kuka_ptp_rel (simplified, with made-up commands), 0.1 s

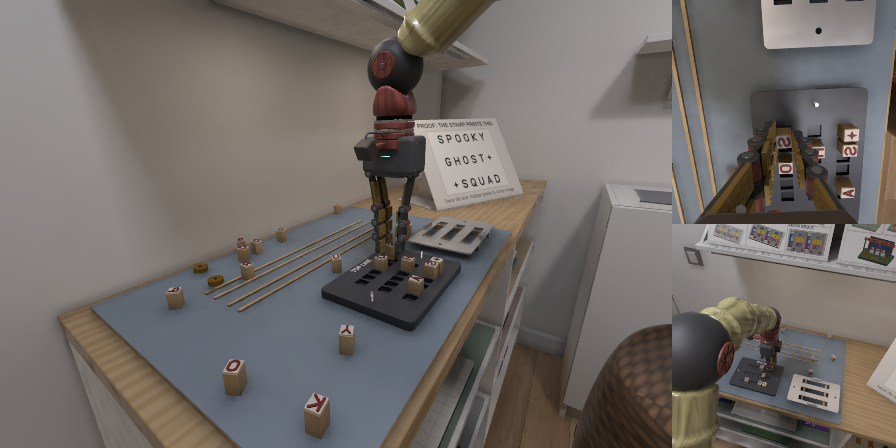R joints -24 -2 28 103 -1 51 92, 465 193 61, 0 -1 -100, -92 -39 1, 17. Torso joints 91. Camera 68 533 261, 83 -47 -31, -50 -86 -3

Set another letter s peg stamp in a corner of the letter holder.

PTP_REL {A1 -0.05, A2 0.11, A3 0.15, A4 0.06, A5 0.00, A6 -0.32, A7 0.05}
GRIP(12.5)
